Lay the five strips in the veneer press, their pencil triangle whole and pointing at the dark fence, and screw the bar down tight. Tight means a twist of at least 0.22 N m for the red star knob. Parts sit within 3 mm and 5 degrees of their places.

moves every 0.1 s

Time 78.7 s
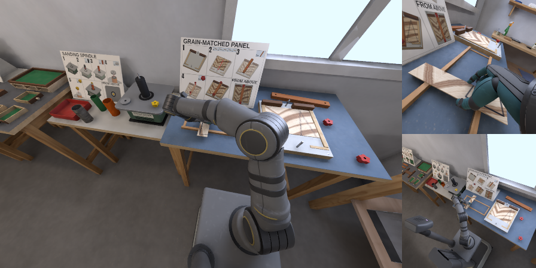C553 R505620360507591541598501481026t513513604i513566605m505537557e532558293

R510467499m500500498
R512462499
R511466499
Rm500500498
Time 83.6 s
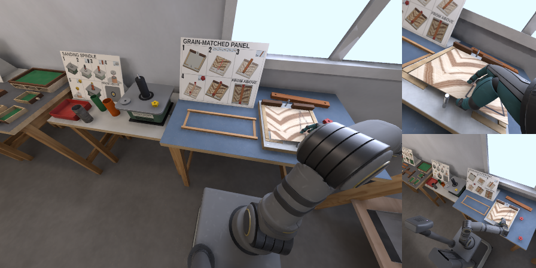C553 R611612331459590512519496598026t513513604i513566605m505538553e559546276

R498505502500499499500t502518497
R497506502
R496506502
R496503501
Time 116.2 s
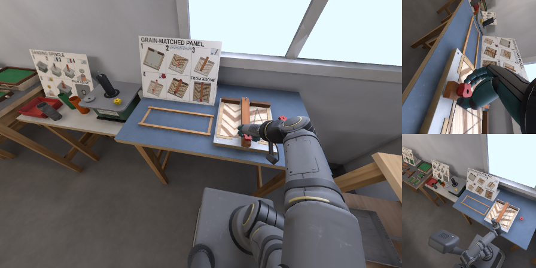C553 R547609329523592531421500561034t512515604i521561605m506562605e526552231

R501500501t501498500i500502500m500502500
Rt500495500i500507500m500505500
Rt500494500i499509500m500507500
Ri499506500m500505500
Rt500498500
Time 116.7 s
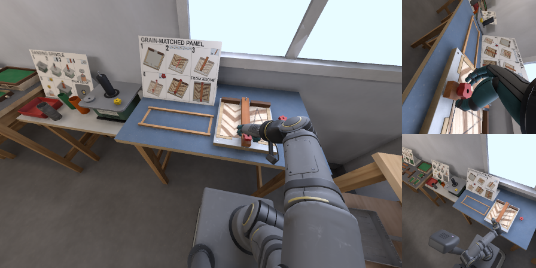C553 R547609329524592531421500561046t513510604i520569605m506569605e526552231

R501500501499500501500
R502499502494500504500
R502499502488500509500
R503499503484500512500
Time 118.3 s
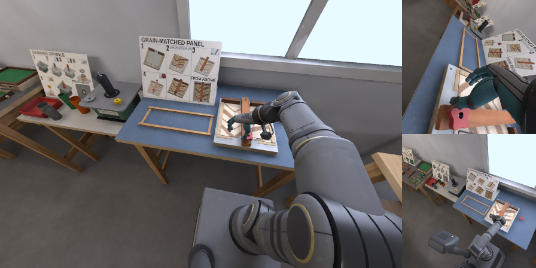C553 R538609336500600499421500562045t524512604i520569605m506569605e538545251

R522501512t486504500
R524502501t487496500
R522502492t491491501
R515501484t495488501
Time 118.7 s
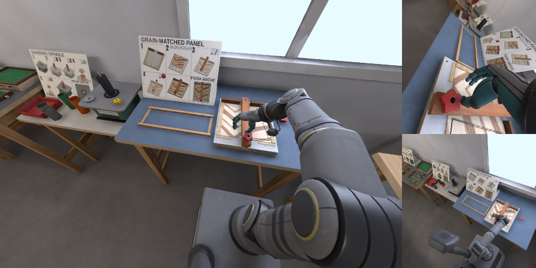C553 R544609338500600500421500561036t507521603i520569605m506569605e540544253

R507501479t499487501
R497501479t502488500
R489500483t505491500
R483500490t508496501
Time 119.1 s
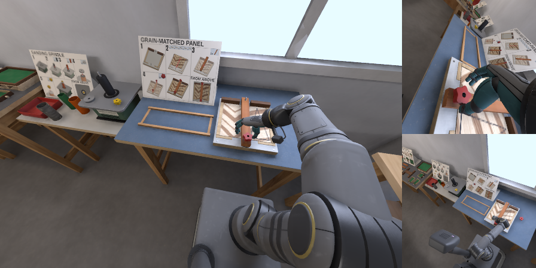C553 R544609331500600500421500561052t502505603i520569605m506569605e537545248

R480500498t510500501
R480500507t512505501
R483500515t510510501
R492501521t504513500
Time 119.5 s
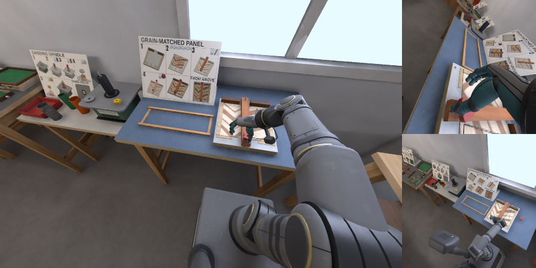C553 R538609332500600499421500561057t519499604i520569605m506569605e536545247

R502501523t498513500
R512501520t496512500
R519501515t491509500
R524501506t488502501
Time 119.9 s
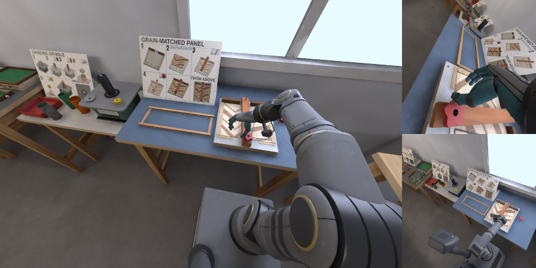C553 R540609338500600499421500562037t526519603i520569605m506569605e540545252

R524502496t487494502
R519502487t487487502
R513502480t488481502
R503502478500499500500t494477502
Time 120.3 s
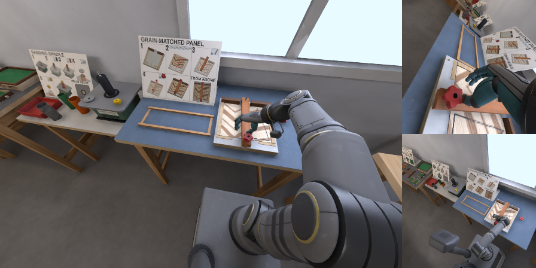C553 R546605338500600500420500560034t505523603i520569605m506569605e541540254

R493502479t500479501e485503483
R484501486t505487500
R480500494t508493500
R481500504t511499501
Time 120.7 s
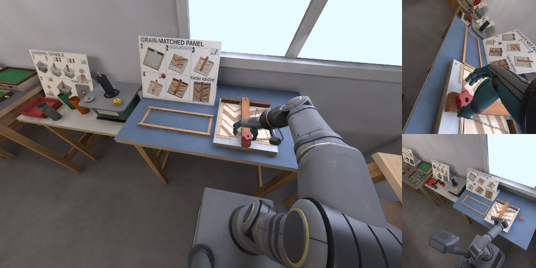C553 R542610331500600500421500561058t503498603i520569605m506569605e535545247

R483500512t512505501
R489500519t509510501
R497501523t502513500
R508501522t497513500
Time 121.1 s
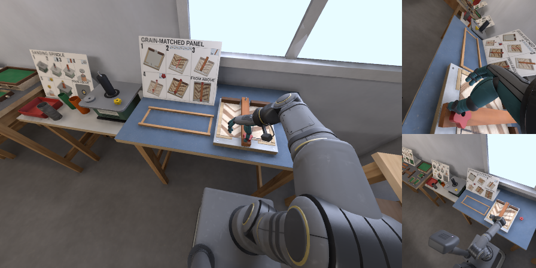C553 R538610335500600499421500561056t525501604i520569605m506569605e537545250

R516501518t491512500
R523501510t485509501
R525502501t482501501
R523503491t483491502
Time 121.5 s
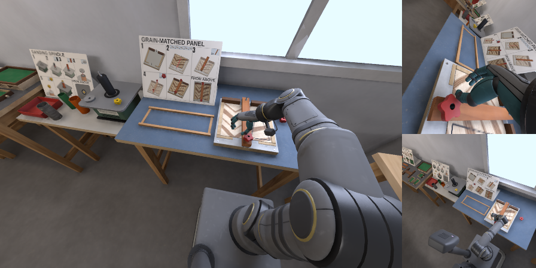C553 R542609338500600499421500561030t521527602i520569605m506569605e540544253

R517503483t485483502
R507503478t491477503
R497502478t498477502
R487501483t505483501
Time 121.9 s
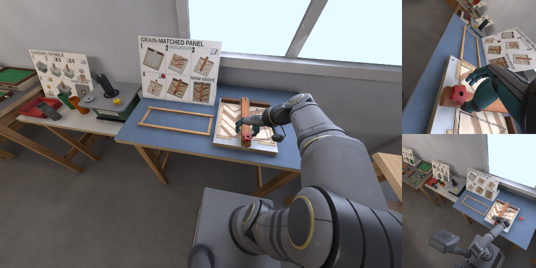C553 R545606335500600500420500560047t500509603i520569605m506569605e539541252

R482500491t509490501
R480500501t509496501
R482500509t510502501
R487500517t508508501
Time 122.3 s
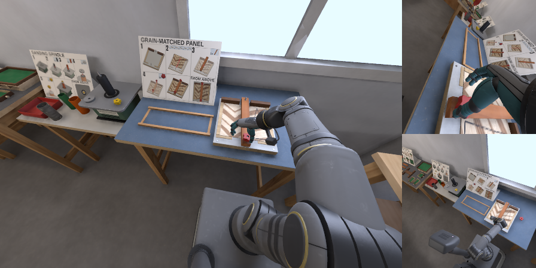C553 R539610331500600500421500561062t512495604i520569605m506569605e535545247

R494501522t504512501
R504501523t498514500
R513501520t495515500
R521501514t489513500
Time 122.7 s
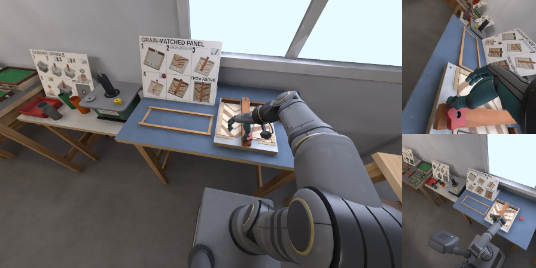C553 R538610337500600499421500561048t530509603i520569605m506569605e539545252

R526502505t485505501
R530502495t484496502
R532503487t485486503
R526503487t483477503
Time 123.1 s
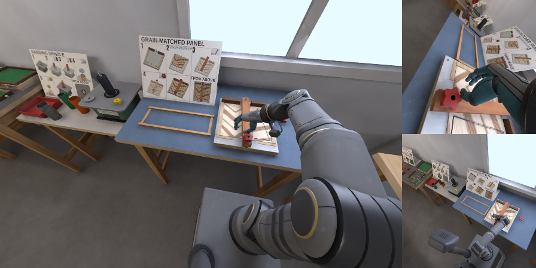C553 R546609337500600500421500561023t514533600i520569605m506569605e540544253

Rt489470503
Rt494477500
Rt504494501
Rt508503501
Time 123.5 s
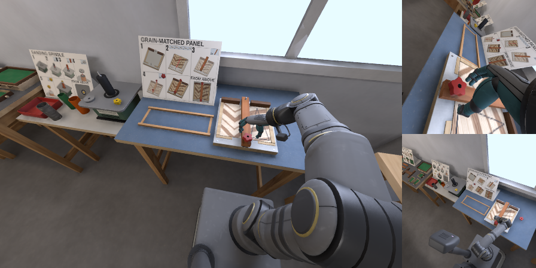C553 R549610335500600500421500561053t504504603i520569605m506569605e540544253

hold
hold
Rt502502500
hold
hold
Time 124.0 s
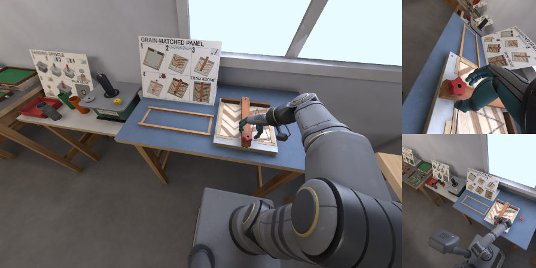C553 R549610335500600500421500561048t512509604i520569605m506569605e540544253

R503487502502499499500
R507476504504499497500m500501500
R518474510506498496500
R530481517508497495500
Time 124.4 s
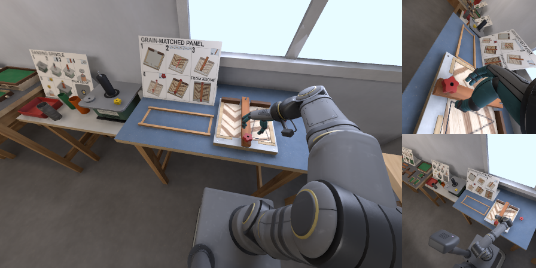C553 R552605336502600503420500560048t512509604i520569605m506569605e540545252

R541490524508497495500
R549497528509497494500
R553501531509497494500
R554503532509497494500
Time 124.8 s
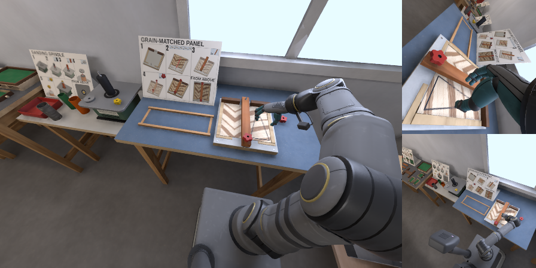C553 R568602346509599514417499556048t513509604i520569605m506570605e546544260

R555503532509497494500
R555503532509497494500
R554504531509497494500
R552506530509497494500
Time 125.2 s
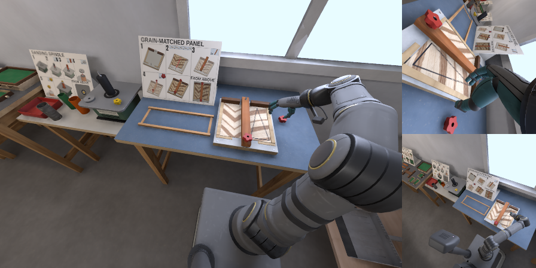C553 R586603357514596524415499553048t513509604i520569605m506570605e556547270

R547510527508497494500
R541515524507498495500
R533522519506498496500e525514516
R525526515505499497500
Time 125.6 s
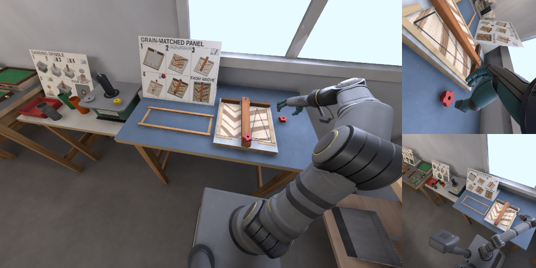C553 R600609364518593532414500550048t513509604i520569605m506570605e565552278

R516525509
R507520505
R502512501
hold
